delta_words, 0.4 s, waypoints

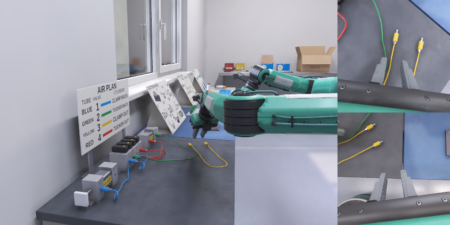R 326 268 1278, -50 86 3, 6 0 100, 28. L 129 345 1127, -18 83 53, 95 0 33, 29. Camera 430, 0 21 98, 100 1 0

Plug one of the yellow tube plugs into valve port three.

R left 1 tipaway 0 L right 49 down 28 away 68 cw 7
